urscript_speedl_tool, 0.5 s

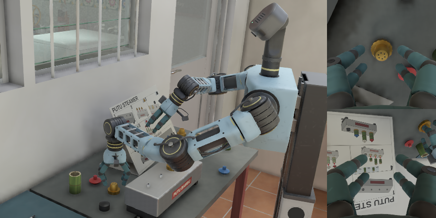R 3 620 1532, -57 82 0, -25 -18 -95, 46, tips 19 -31 131, 19 31 131, -19 31 131, -19 -31 131. L -135 774 1338, 0 100 0, -99 0 -17, 53, tips 19 34 131, 19 -35 131, -19 -35 131, -19 35 131. Base. Camera 826, 2 33 94, 100 -7 0

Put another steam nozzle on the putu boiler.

speedl(in_tool([0.000, 0.000, 0.000, 0.00, 0.00, 0.00]), a=5) # right
rq_move(151) # right
set_thumb([0.000, 0.000, 0.000]) # right
set_index([0.000, 0.000, 0.000]) # right
set_middle([0.000, 0.000, 0.000]) # right
set_ring([0.000, 0.000, 0.000]) # right
speedl(in_tool([0.001, 0.000, 0.048, -0.01, 0.01, 0.00]), a=5) # left
rq_move(176) # left
set_thumb([0.000, -0.015, 0.000]) # left
set_index([0.000, 0.015, 0.000]) # left
set_middle([0.000, 0.015, 0.000]) # left
set_ring([0.000, -0.014, 0.000]) # left
set_base([0.000, 0.000, 0.000])
